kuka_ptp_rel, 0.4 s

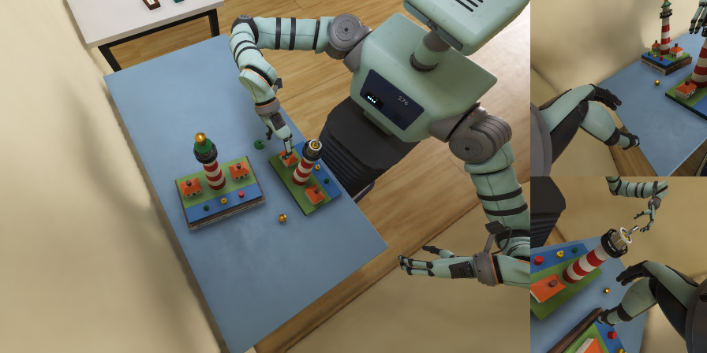R joints 77 66 -42 114 129 -83 -4, 470 -115 218, 11 2 -99, 0 100 2, 63, tips 13 3 105, 17 77 106, 3 79 105. L joints 17 63 32 122 131 -110 58, 412 333 221, -13 -41 -90, -96 30 0, 59, tips 12 -4 104, 18 -76 105, 4 -75 105. Torso joints 165. Base. Camera 749 113 819, -29 -27 -92, -76 65 5

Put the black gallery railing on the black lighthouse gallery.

R: PTP_REL {A1 -15.98, A2 9.21, A3 3.62, A4 4.68, A5 -3.93, A6 8.12, A7 -5.92}
R: GRIP(58.6)
R: SET_thumb({thumb_x 0.0, thumb_y 3.9, thumb_z 0.0})
R: SET_index({index_x 0.2, index_y -2.9, index_z 0.0})
R: SET_middle({middle_x 0.0, middle_y -2.7, middle_z 0.0})
L: PTP_REL {A1 0.06, A2 0.01, A3 -0.08, A4 -0.02, A5 -0.04, A6 0.01, A7 0.01}
L: GRIP(59.6)
